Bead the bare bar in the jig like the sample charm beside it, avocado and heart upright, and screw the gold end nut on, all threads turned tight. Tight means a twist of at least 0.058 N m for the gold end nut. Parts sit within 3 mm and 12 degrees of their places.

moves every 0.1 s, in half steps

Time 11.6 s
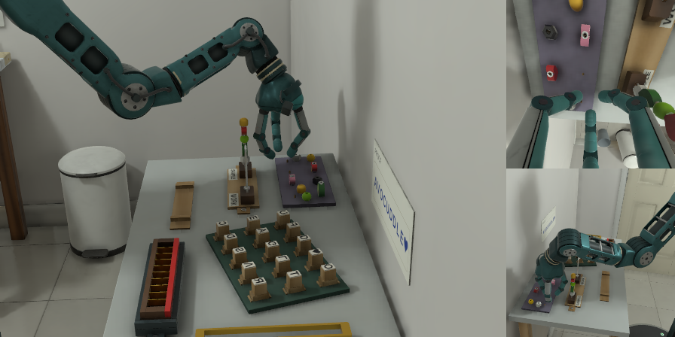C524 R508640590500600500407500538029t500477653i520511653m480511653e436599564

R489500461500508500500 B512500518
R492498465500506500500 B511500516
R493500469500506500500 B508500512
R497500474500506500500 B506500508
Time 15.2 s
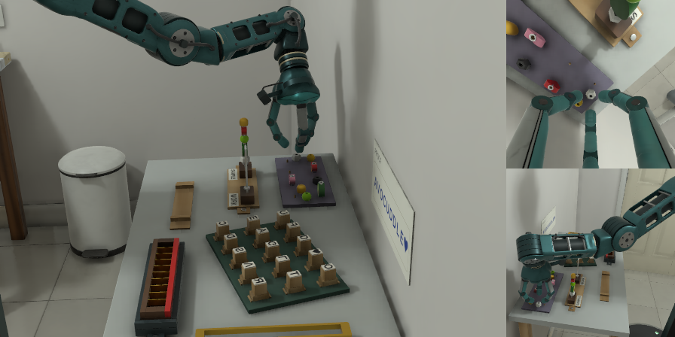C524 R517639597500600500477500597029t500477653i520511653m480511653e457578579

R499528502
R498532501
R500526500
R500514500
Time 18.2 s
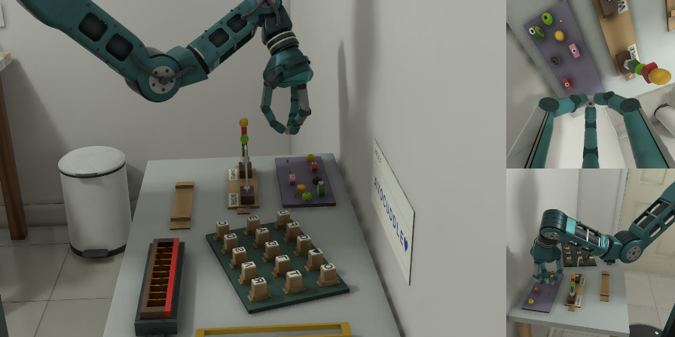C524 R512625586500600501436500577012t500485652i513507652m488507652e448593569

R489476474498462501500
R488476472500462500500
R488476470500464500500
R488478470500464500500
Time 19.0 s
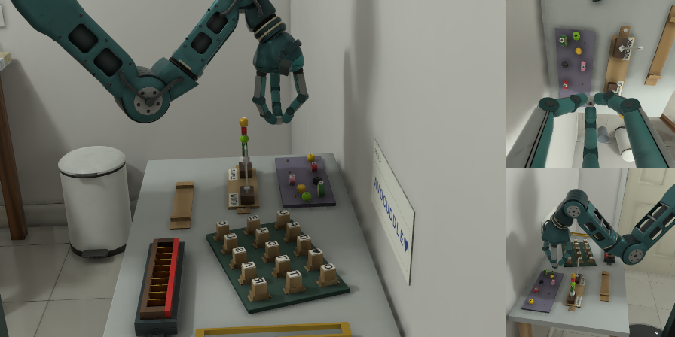C524 R507616574500600500408500539012t500485652i513507652m488507652e444600560

R485484461
R491492474
R495498489
hold
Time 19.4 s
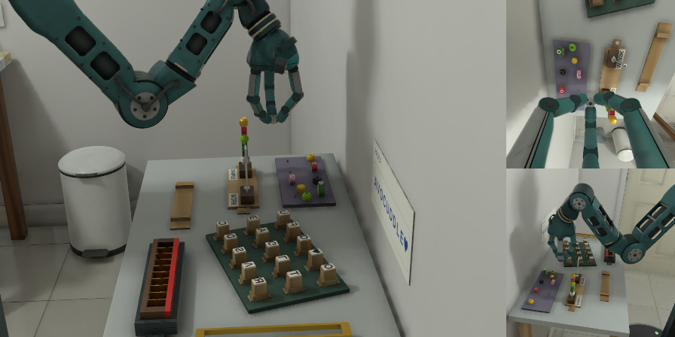C524 R504613568499600500407499538012t500485652i513507652m488507652e443601557

hold
hold
B496500495
B483500482
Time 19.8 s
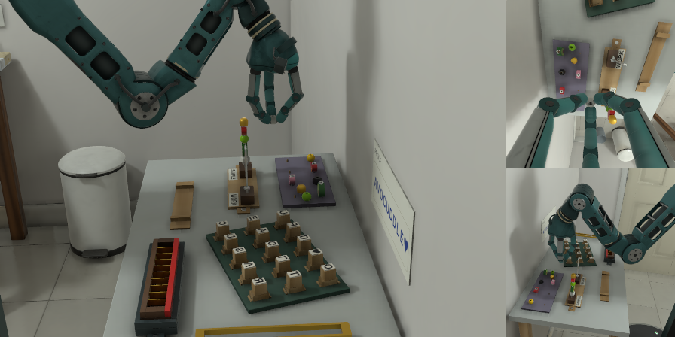C524 R504614568499600500407499538012t500485652i513507652m488507652e443601557

R499498498 B468501466
R493494496499500498500 B460502457
B464501461
B478501477
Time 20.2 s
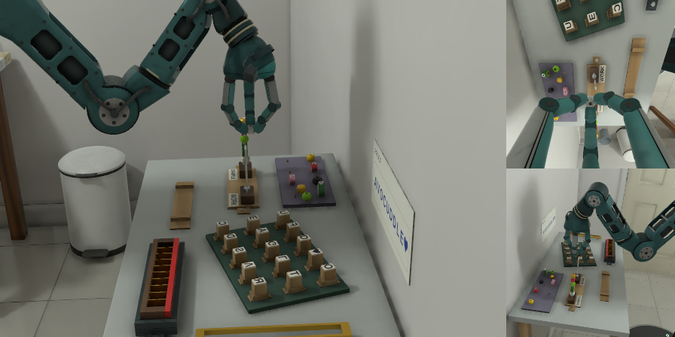C524 R491613553500600500412500548012t500485652i513507652m488507652e431601550

R507506504
hold
R511508503
hold
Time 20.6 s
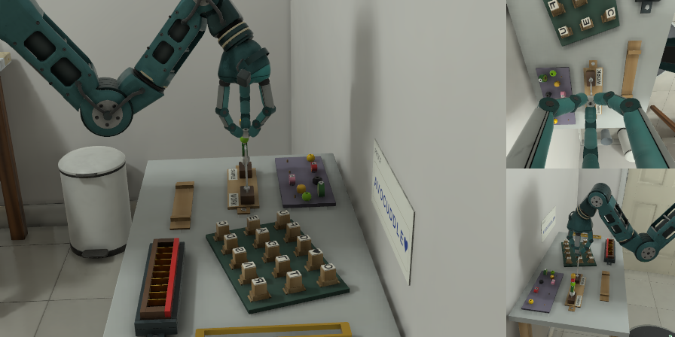C524 R492614552499600500413499549012t500485652i513507652m488507652e429601549

hold
hold
hold
hold
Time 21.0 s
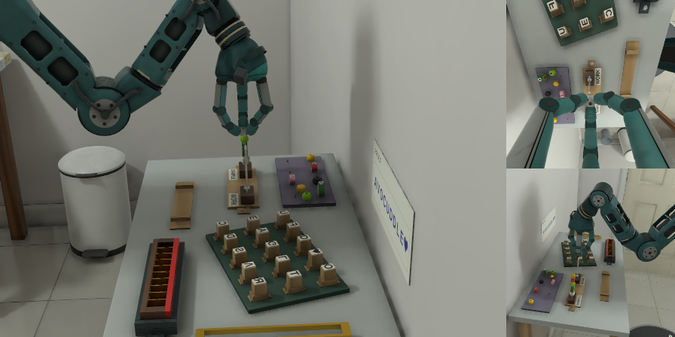C524 R491613552500600500413500549012t500485652i513507652m488507652e429601549

hold
hold
R496500501499496498500
R499504502499494498500
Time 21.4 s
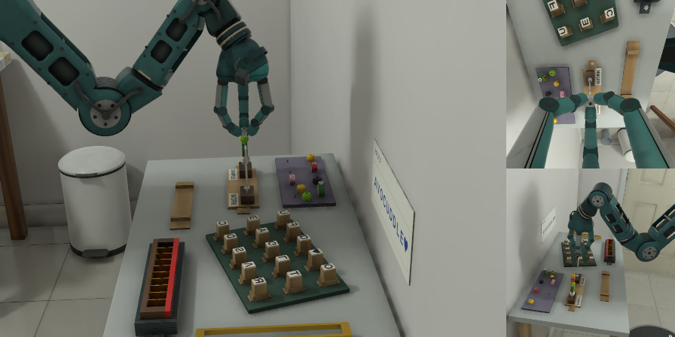C524 R491613552500600500412500548012t500485652i513507652m488507652e429601549

R501508504499492498500
R501508502499492498500
R498510501499494498500
R498510501500496500500
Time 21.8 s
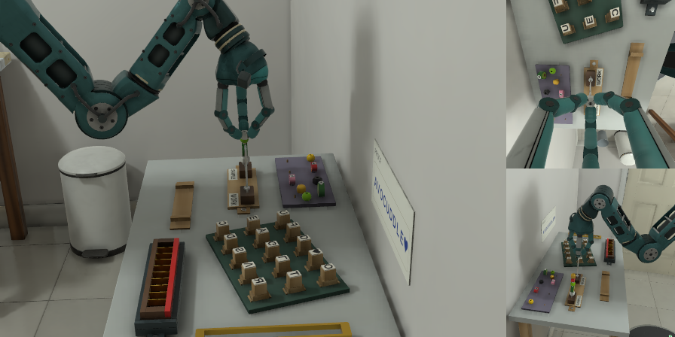C524 R491615552501600499410502543012t500485652i513507652m488507652e427602549

R500512500
R502512499i492494495m507495496
R500514500i492494495m507495496
R500512500i492494495m507495496
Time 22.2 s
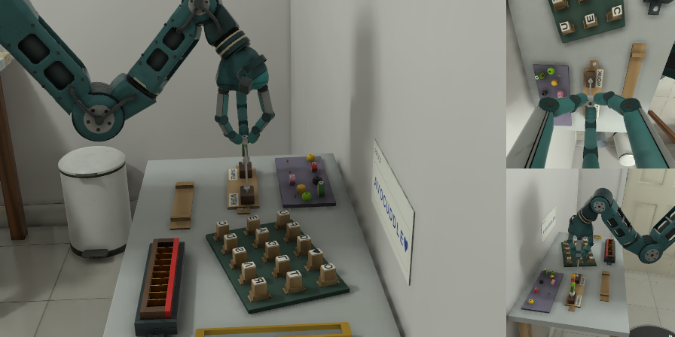C524 R491618552501600499410501543012t500485652i512507652m488507652e425603548

R500514500i493494496m507495496
R500518500i493494496m507495496
R500532500i493494496m507495496
R500546500i493494496m507495496
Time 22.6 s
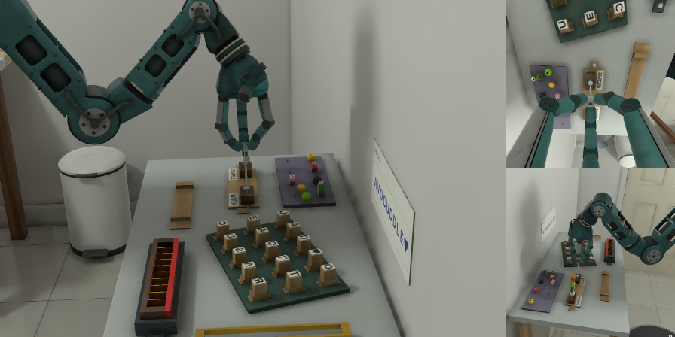C524 R491622552501600499409501542012t500485652i512507652m488507652e423605548

R500554500i493494496m507495496
R500556500i493494496m507495496
R500554500i493494496m507494496
R498550501i493494496m507494496
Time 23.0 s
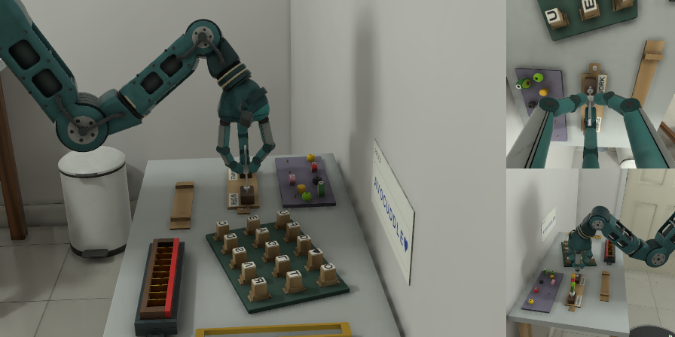C524 R491634552501600499409501542012t500485652i512507652m488507652e418607546

R500538500i493494496m507494496
R500524500i493494496m507494496
R500510500i493494496m507494496
Ri493494496m507494496
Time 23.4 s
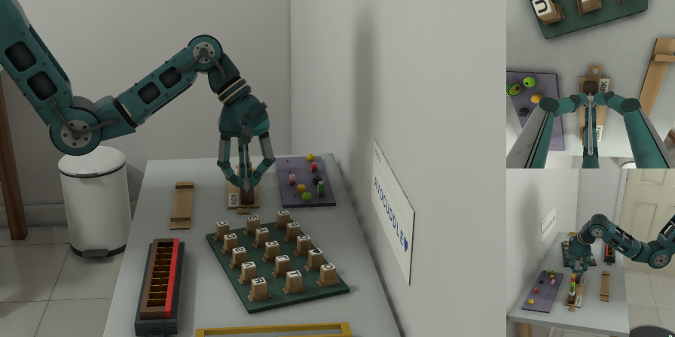C524 R491639552501600500410501543012t500485652i512507652m488507652e416609546

R500500500i493494496m507494496
Ri493494496m507494496
Rt500505498i495496497m505496497
Rt500502499i498498499m502499499
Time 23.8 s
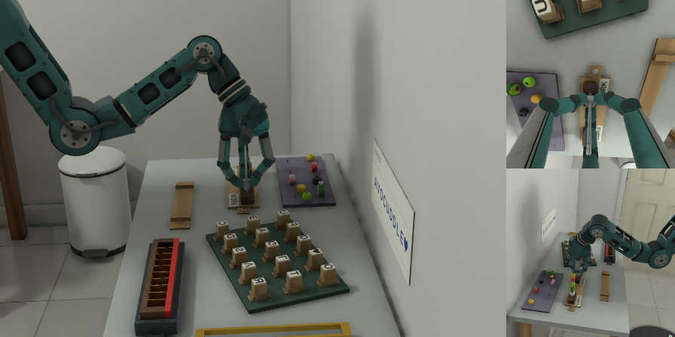C524 R491639553501600500409501543012t500485652i512507652m488507652e416609546

Rt500499500i501500500m499500500
Ri501501500m499501500
Rt500498500i502501500m498501500
Rt500498500i502501500m498501500
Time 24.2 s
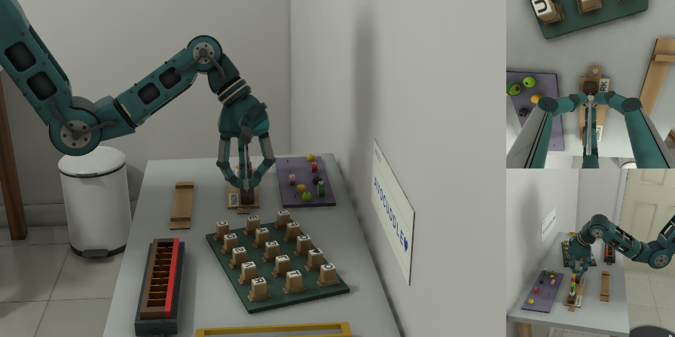C524 R491639552501600499409501543016t500483652i514508652m486508653e416609546

Rt500494500i505503500m495503500
Rt500494500i505503500m495503500
hold
hold
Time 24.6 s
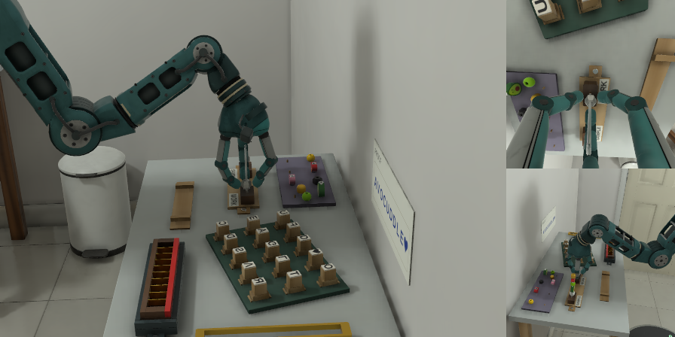C524 R491639552501600500409501543027t500477652i519511652m481511652e416609546

hold
hold
R500496500
R500488500i501500500m499500500
R500474500
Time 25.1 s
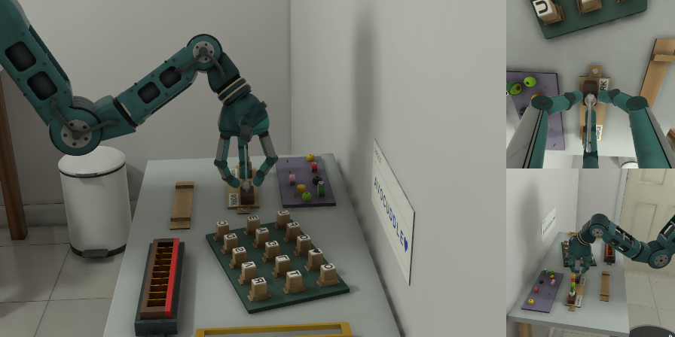C524 R491638552501600499409501542029t500477652i520511652m480511653e416609546

R500456500
R500438500
R502420499
R511412501
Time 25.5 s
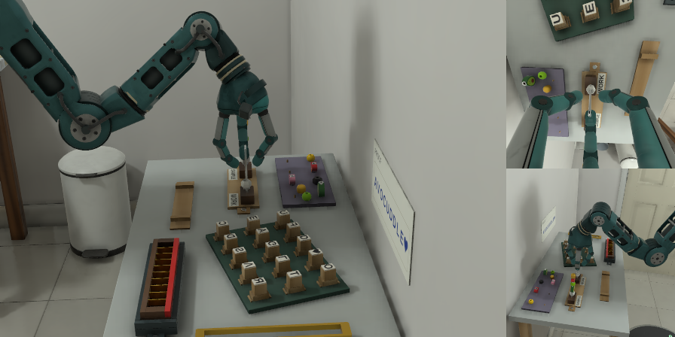C524 R491626552501600500409501542030t500477652i520512652m480512653e421606547

R540430501
R573462502501502502500
R592500503501504502500
R597526504500506500500
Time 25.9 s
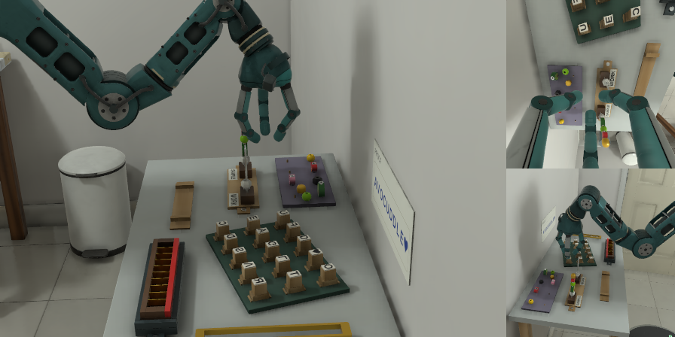C524 R503617553500600500410500544030t500477652i520512652m480512653e434597549

R592544503
R584552504500504500500
R569556503
R555554503501502498500
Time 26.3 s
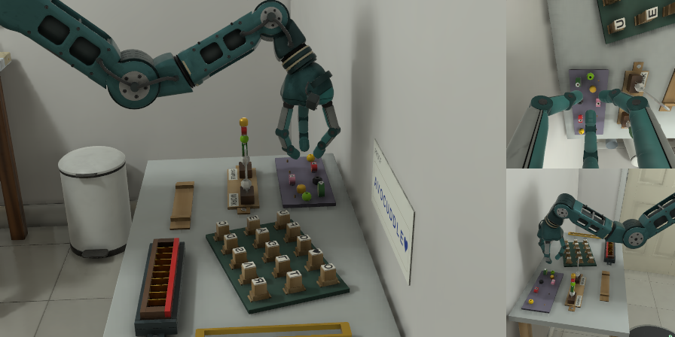C524 R521627554499600499411499546030t500477652i520512652m480512653e444588550

R534548501
R516538500
R506522500
hold
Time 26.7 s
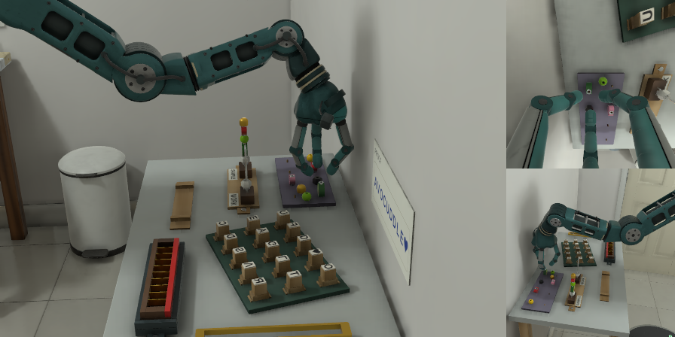C524 R525635554500600500412500547030t500477652i520512652m480512653e446586550

hold
hold
R499510498
R501518498
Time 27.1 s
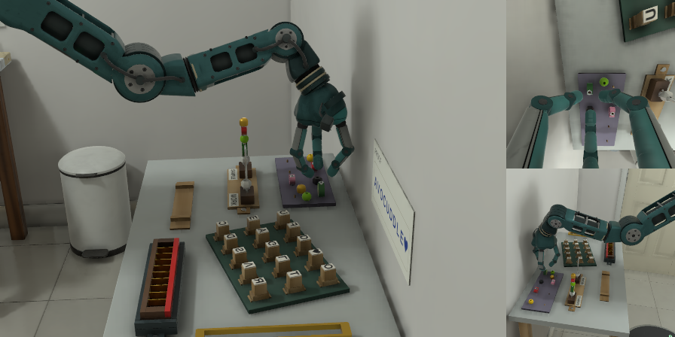C524 R526636554500600500411500547030t500477652i520512652m480512653e446586550

R501528498
R501530498
R499526498
R500518500
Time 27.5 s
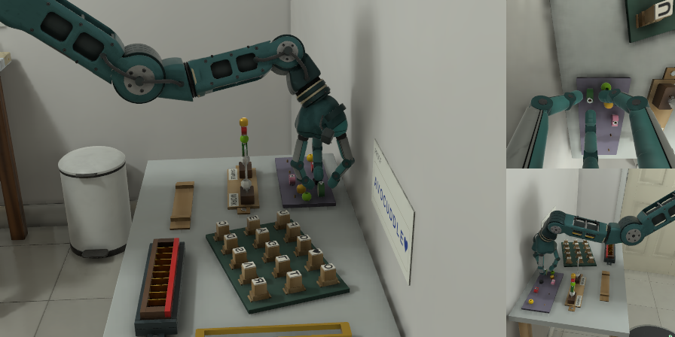C524 R526641553500600500412500547030t500477652i520512652m480512653e445586549

R498510501
hold
hold
hold
Rt500505500i496498500m504497500
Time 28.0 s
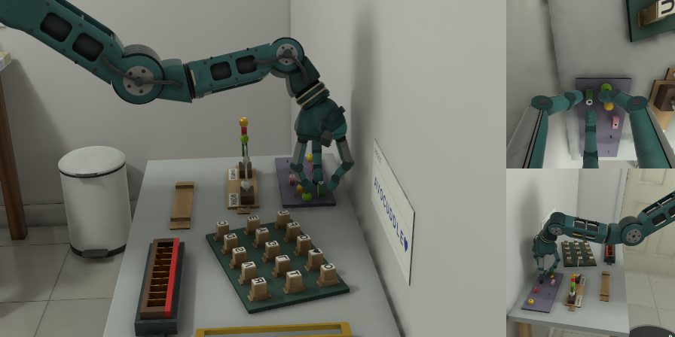C524 R526642553500600500412500547030t500477652i520512652m480512653e445587549

hold
Ri496498500m505497500
Rt500505500i496497500m505497500
Ri496498500m505497500
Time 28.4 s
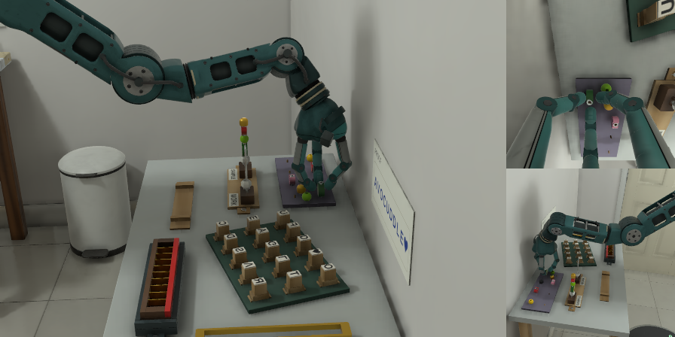C524 R526642553500600500412500547017t500483652i515509653m485508653e445587549

Rt500505500i496497500m505497500
Rt500505500i495497500m505497500
Rt500505500m505497500
Rt500499500i500500499m505497500
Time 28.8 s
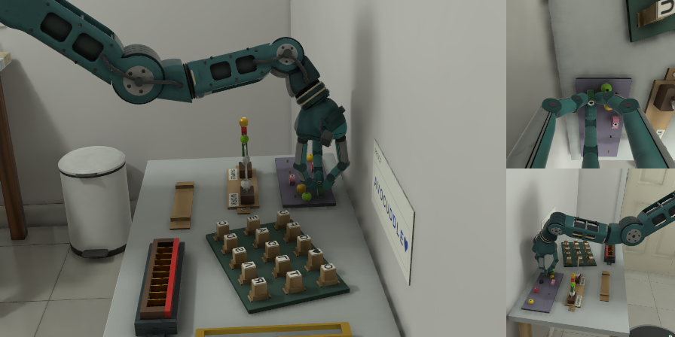C524 R526642553500600500412500547010t500487653i513508654m490506654e445587549

Rt500503498i495497497m504498497
R500502500t500507496i491495495m507496495
Rt500507497i493495496m504498496
R500494500i494496497
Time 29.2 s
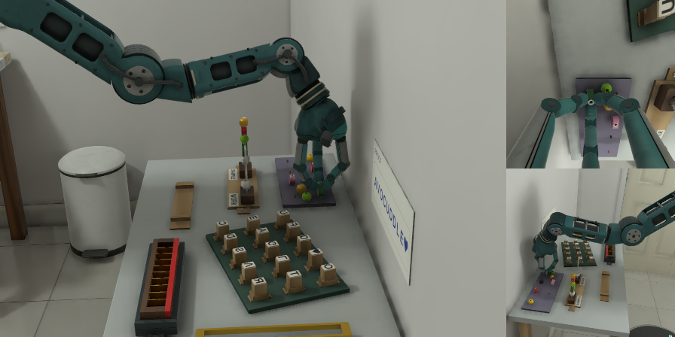C524 R526642553500600500412500547007t500487652i512507652m492505652e445587549

R500482500i494496497
R494466500i494496497
R484452500i494495497m503498499
R469440500i493495497
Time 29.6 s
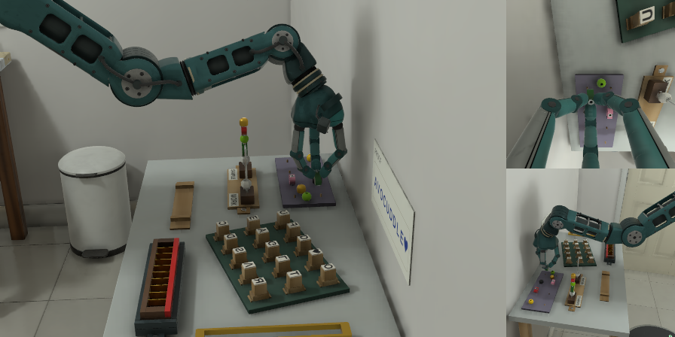C524 R524634553501600500412500547007t500487652i512507652m492505651e444588549

R452430501t500506497i493495496
R437426499t500507497i492494496m504497498
R427428500t500508496i492493495
R423432499499502502500i492493495
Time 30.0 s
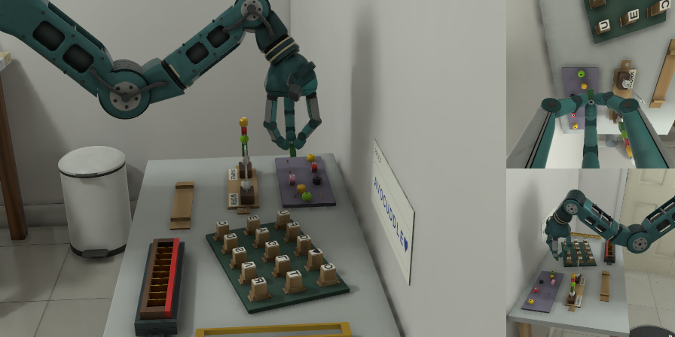C524 R510619553501600500412501547007t500487652i512507652m493504651e438593549

R421438499i492493495
R423448501t500507497i492493496
R430460501i492493496
R442472500i492493495
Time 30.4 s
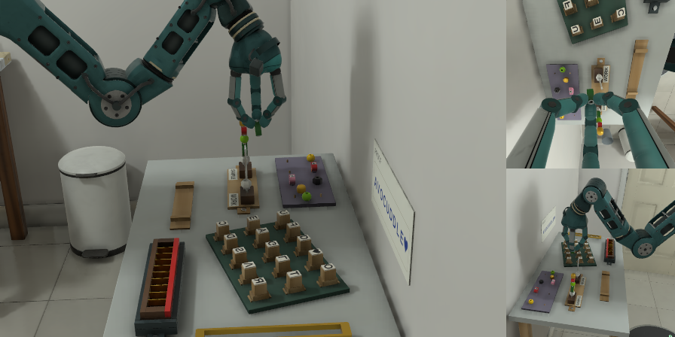C524 R495609553501600500412501547007t500487652i512507653m493504651e434597550

R456484500i492492495
R473494499i492492495m503497498
Ri493492495
Ri493492495m503498498
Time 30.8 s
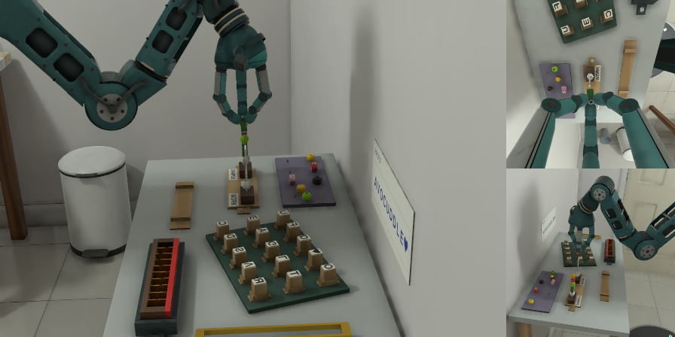C524 R490608553500600500412500547006t500487653i512507653m493504651e431599551

Ri493492495
Ri493492495
R500500500502500501500i493492495m502498499
R502504499505502503500i493492495m502498499
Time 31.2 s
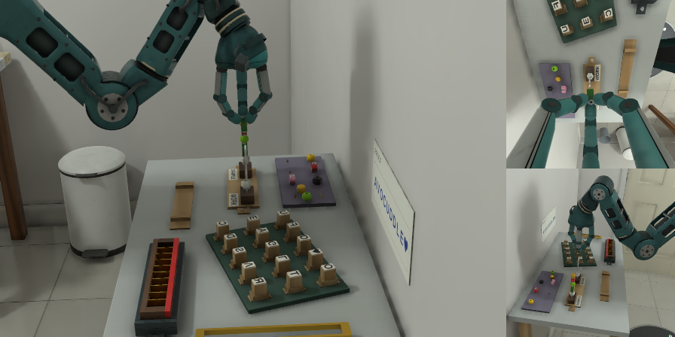C524 R490608554500600501412499547007t500487653i512507652m492504651e432599550

R504506499505502505500t501508496i493492495m502498499
R504508499505502505500i493492495m502498499
R502508499507502504500i493492495m502498499
R500508500507502504500i493492495m502498499
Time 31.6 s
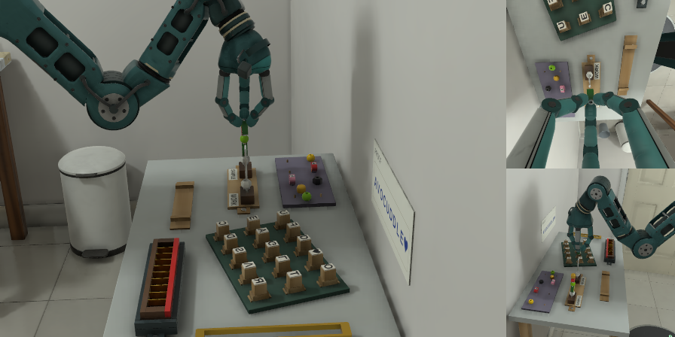C524 R491610554496600505413494549007t500487652i512507652m492504652e433598549

R499508498507502504500i493492495m502498499
R501510498505502505500t501508496i493491495m501498499
R502512499505502505500t501508496i493491495m501498499
R500514500t501508496i493492495m501498499
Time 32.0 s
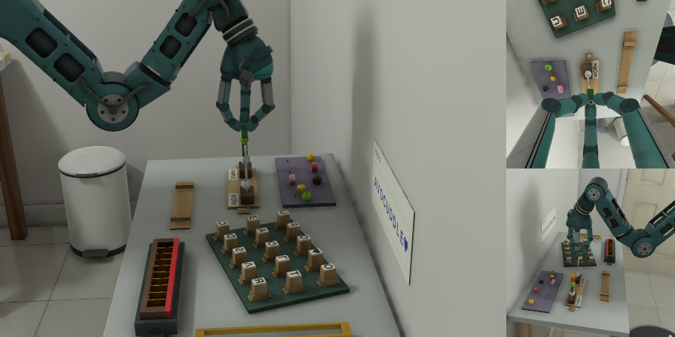C524 R491612553493599510414489550007t500487652i512507652m492505652e433598548

R500514500500500500500t501508496i493492495m501498499
R500514500t501508496i493492495m501498499
R500512500t501508496i493492495m501498499
R500512500t501508496i493492495m501498499
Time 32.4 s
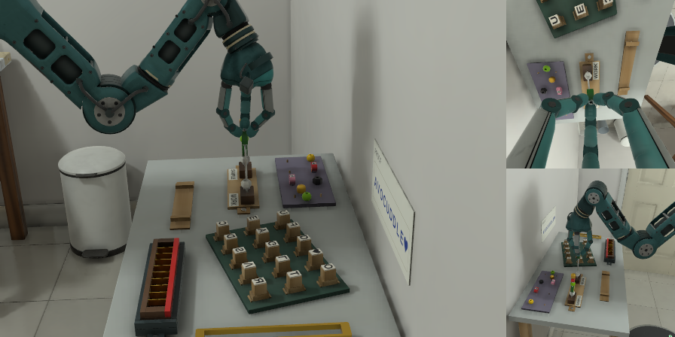C524 R491615553493599509414490549007t500487652i512507652m492505652e431599547

R500516500t501508496i493492495m501498499
R500524500t501508496i493492495m501498499
R500536500t501508496i493492495m501498499
R500548500t501508496i493492495m501498499
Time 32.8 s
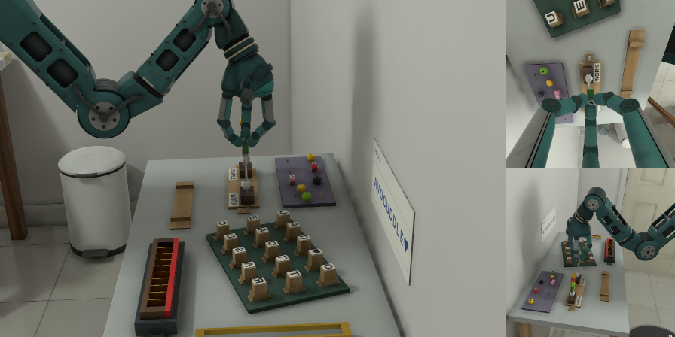C524 R491621553493599509414490549007t500487652i512507652m492505651e429601547

R500554500t501508496i493492495m501498499
R500554500t501508496i493492495m501498499
R500544500t501508496i493492495m501498499
R500530500t501508496i493492495m501498499
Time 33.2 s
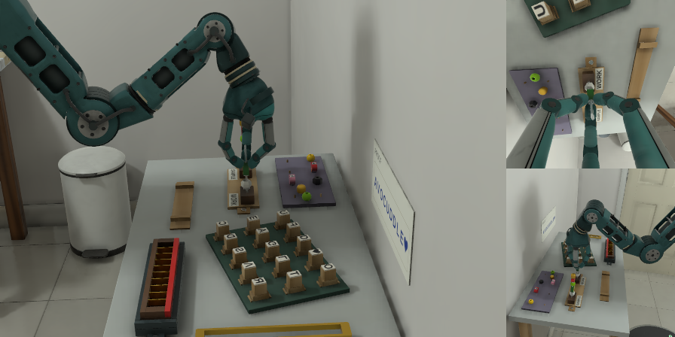C524 R491631553493599509414489549007t500487652i512507652m492505651e424604546

R500518500t501508496i493492495m502498499
Rt501508496i493492495m502498499
Rt501508496i493492495m502498499
Rt501508496i493492495m501498499
Rt501508496i493492495m501498499
Rt500504498i496496498m501499500
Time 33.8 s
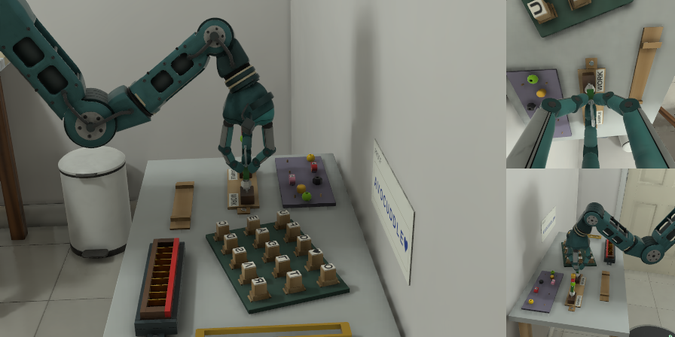C524 R491632553493599509414490550007t500487652i512507652m492505651e423605546

Rt500499500i499500500m501500500
Ri501500500m499500500
Rt500499500i501501500m498501500
Rt500498500i502501500m497502500
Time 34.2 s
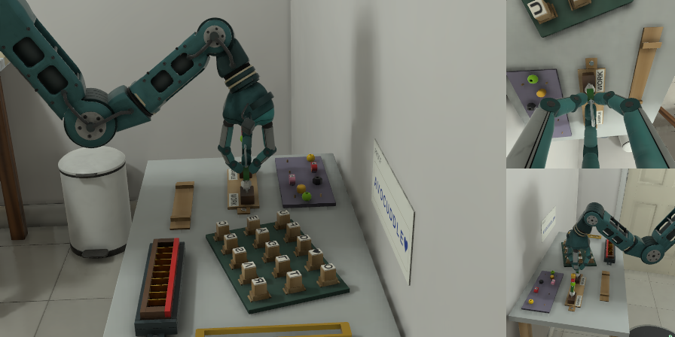C524 R491632553493599509414490550010t500485653i513508653m492505652e423605546

Rt500497500i502501500m497502500
Rt500492500i507504500m491505501
Rm491505501
Ri505503500m492505501
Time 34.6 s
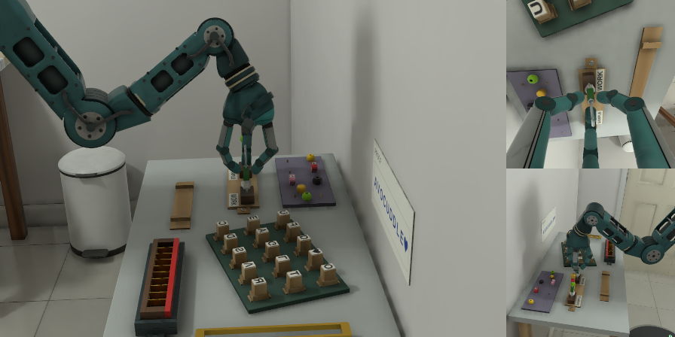C524 R491632553493599509414490550024t500479653i518511653m484509652e423605546

Ri502501500
Rt500499500
hold
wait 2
R500492500
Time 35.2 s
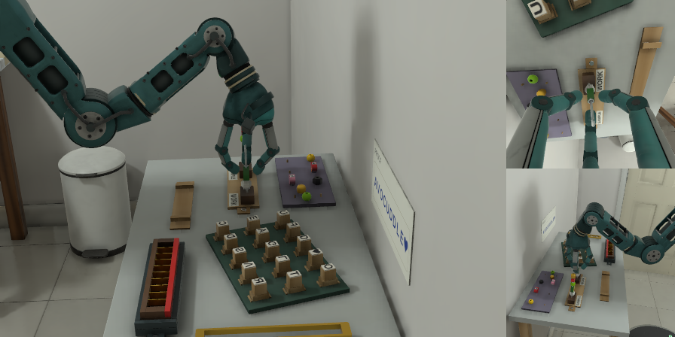C524 R491632553493599509414490550030t500477653i520512653m480512653e423605546

R500478500
R500456500
R500434500
R510416497500502500500
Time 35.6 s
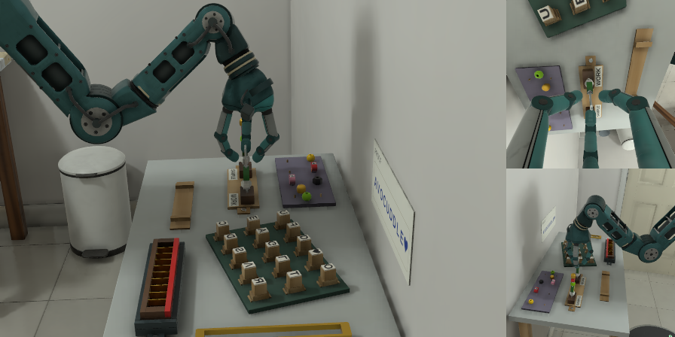C524 R491624553494599509414490550030t500476653i520512653m480512653e427603546

R528404494498506501500
R554416491496514499500
R580444488493522498500
R592488487493528496500
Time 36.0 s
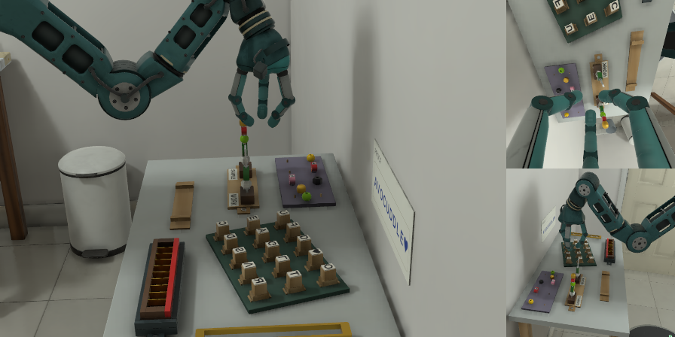C524 R501608552495600507419492558030t500476653i520512653m480512653e440592548

R587536486493530496500
R570576489491530496500
R550598492490530494500
R531604498492524494500
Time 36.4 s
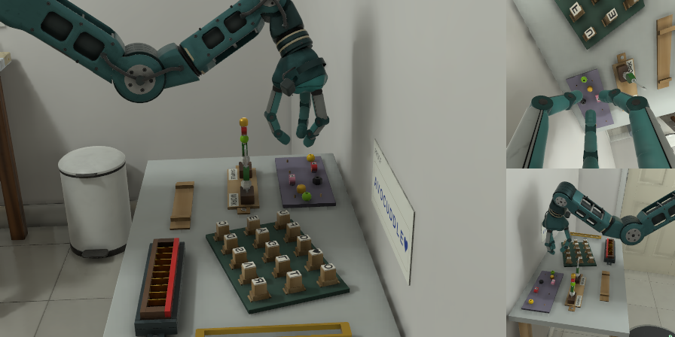C524 R516620549498600502433497574030t500476653i520512653m480512653e445586549

R516600500
R508584500499504496500
R504562499
R500538500
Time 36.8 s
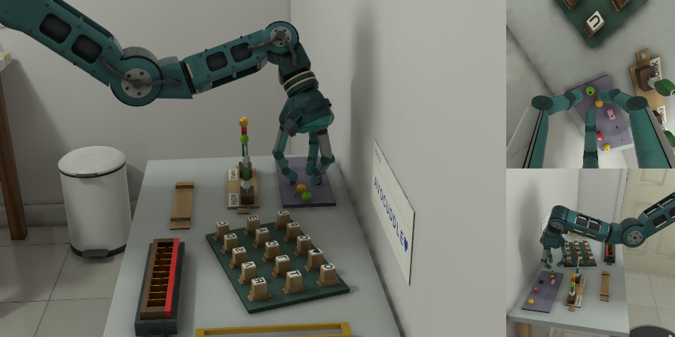C524 R519637549500600500437500578030t500476653i520512653m480512653e444588550

R500516500
hold
hold
hold
R498514501
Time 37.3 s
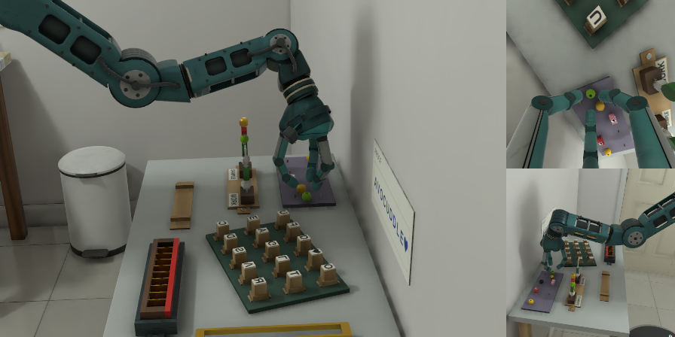C524 R519639549500600500437500578030t500476653i520512653m480512653e443588550

R498528501
R500534500
R500528500
R500516500
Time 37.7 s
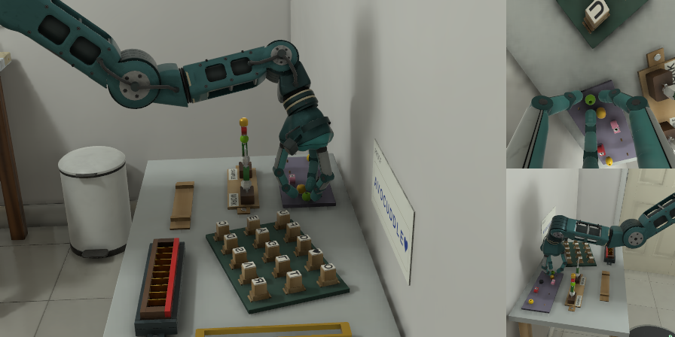C524 R519645549500600500437500578030t500476653i520512653m480512653e443589550

hold
R500500500
hold
Rt500503500i497498500m503498500
Rt500506500i495497500m505497500
hold
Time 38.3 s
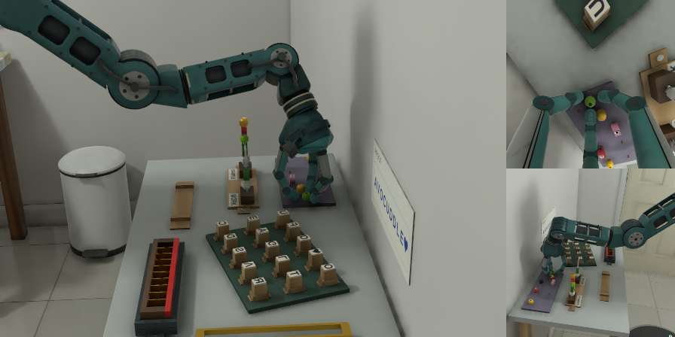C524 R519645549500600500437500578025t500479653i518511653m482510653e443589550

Rt500506500i495497500m505497500
Rt500506500i495497500m505497500
Rt500505500i495497500m505497500
Rt500501500i495497500m501499500
